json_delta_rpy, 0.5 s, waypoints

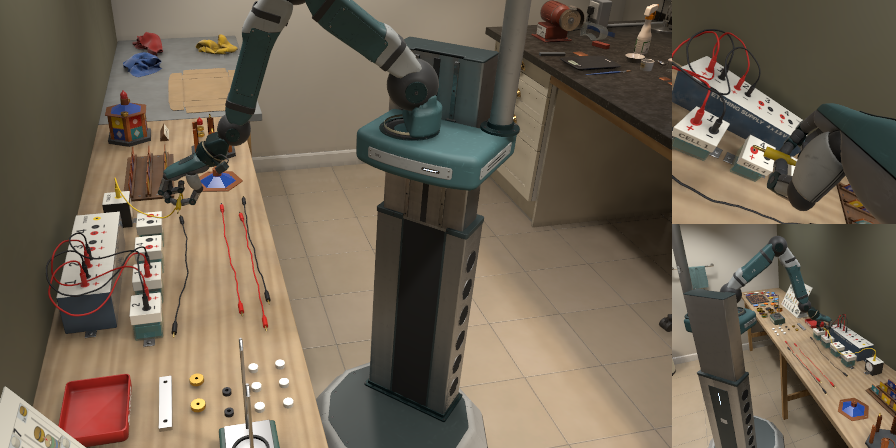R 397 -430 180, 13 -9 -99, 53 -84 14, 1, tips 18 34 106, 19 55 109, 6 46 63. Base. Camera 1353 645 947, -72 -47 -50, -55 83 1

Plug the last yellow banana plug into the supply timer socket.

{"arm": {"position": {"x": -19.3, "y": -100.3, "z": 62.0}, "rotation": {"roll": -11.1, "pitch": 13.4, "yaw": 9.0}, "grip": 0.00, "thumb": {"thumb_x": 2.0, "thumb_y": 15.0, "thumb_z": -9.0}, "index": {"index_x": 4.0, "index_y": -16.0, "index_z": -11.0}, "middle": {"middle_x": 0.0, "middle_y": 0.0, "middle_z": 0.2}}, "base": {"forward": 0.1, "left": 0.0, "turn_left": 0.0}}
